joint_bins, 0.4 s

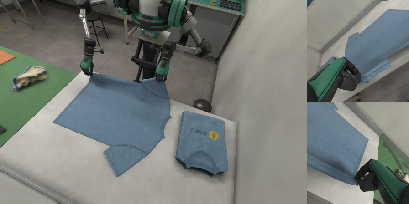R joints 79 64 -98 105 -130 52 -122, 508 -262 73, -9 0 -100, 100 -1 -9, 0, tips 12 51 119, 18 54 125, 3 57 125, -12 51 122, -28 53 109. L joints 19 55 -18 129 41 -88 41, 430 240 171, -8 0 -100, -100 -1 8, 0, tips 12 -44 121, 17 -57 125, 4 -57 124, -12 -52 122, -28 -54 110. Torso joints 308. Base. Camera 1102 418 856, -56 -16 -81, -37 92 7

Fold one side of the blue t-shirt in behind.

132 119 130 113 144 131 115 0 128 128 128 128 128 128 128 128 128 128 128 128 128 128 128 170 107 113 93 133 114 110 1 128 128 128 128 128 128 128 128 128 128 128 128 128 128 128 128 128 128 128
